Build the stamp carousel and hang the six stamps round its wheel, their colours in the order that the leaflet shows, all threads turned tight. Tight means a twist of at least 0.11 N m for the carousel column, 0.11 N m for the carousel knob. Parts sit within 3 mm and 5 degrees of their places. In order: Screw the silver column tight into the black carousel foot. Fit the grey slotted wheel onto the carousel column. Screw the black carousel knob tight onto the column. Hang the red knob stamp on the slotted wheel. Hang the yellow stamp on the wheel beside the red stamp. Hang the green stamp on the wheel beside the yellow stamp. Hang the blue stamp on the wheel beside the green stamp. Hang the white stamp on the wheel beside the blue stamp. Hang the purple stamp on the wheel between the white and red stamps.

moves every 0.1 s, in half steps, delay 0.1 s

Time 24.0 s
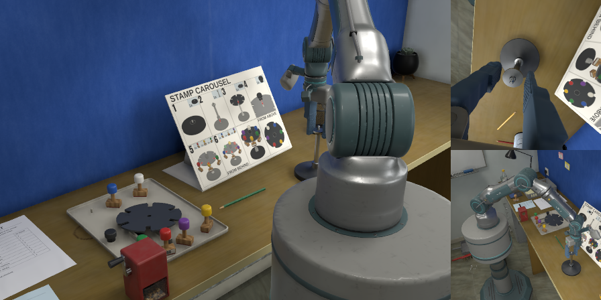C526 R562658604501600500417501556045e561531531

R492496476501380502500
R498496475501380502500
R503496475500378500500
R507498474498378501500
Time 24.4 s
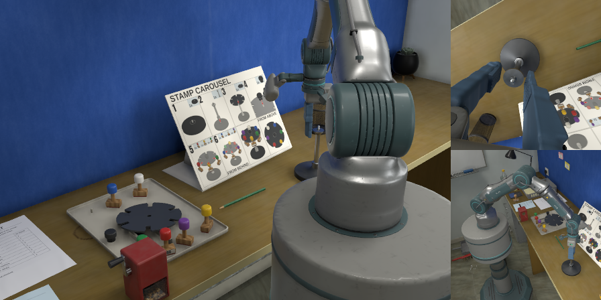C526 R561657599500600501403500475045e560527529

R511498476498378501500
R516496480498380501500
R518496484498382501500
R519496488500388500500
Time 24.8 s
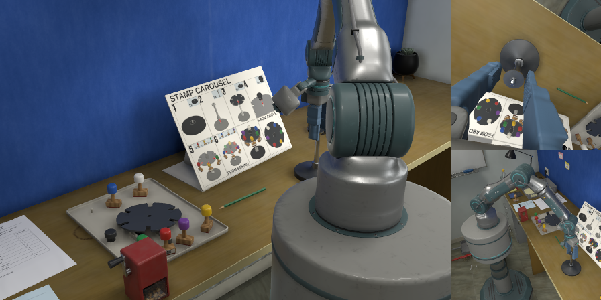C526 R564657596500600500454500411045e562526528

R516498495500404500500
R512498504499430498500
R507498507499458498500
R502498503500482500500
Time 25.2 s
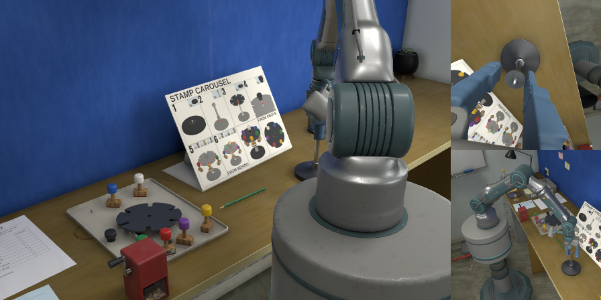C526 R567658596500600500505500400045e563526529

R500496500500496500460
R500496500500500500460
R500496500502500499460
R500496500502502499469
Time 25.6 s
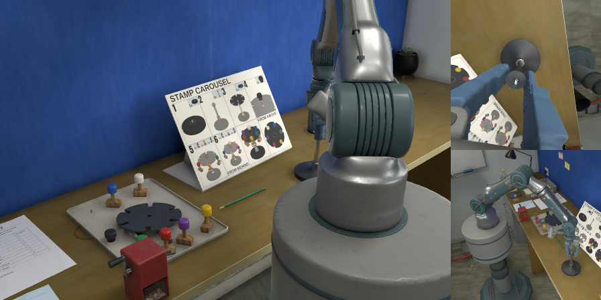C526 R567658596500600499508499400031e563526529

hold
hold
R497496499503516501500
R493496500502544499500
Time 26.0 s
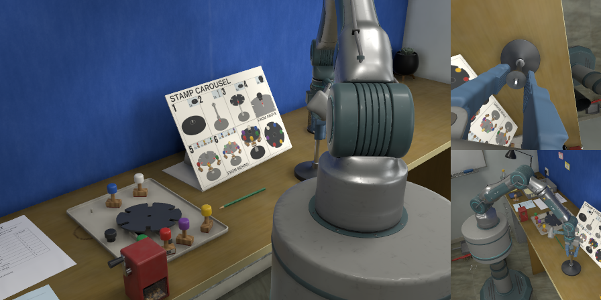C526 R567658596500600499504499400030e563526529

R489496502502578499500
R486496504502604499500
R485496507502616499500
R488496510503622501500
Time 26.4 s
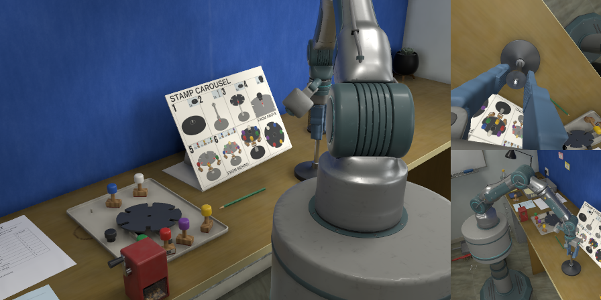C526 R564658597500600499443499418030e562527529

R490496514504622500500
R493498516503622498500
R496498517503622498500
R501498516503622498500
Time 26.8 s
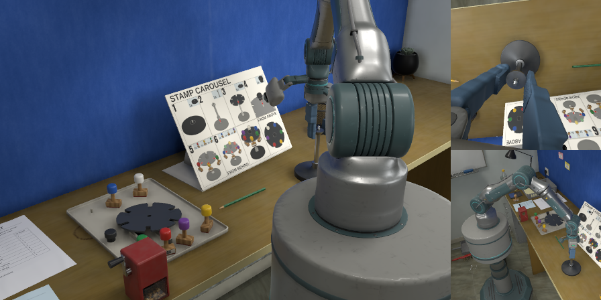C526 R562658600499600498401499488030e561529530

R503498517502622496500
R508498516502622496500
R511498514501622494500
R515496512501622494500
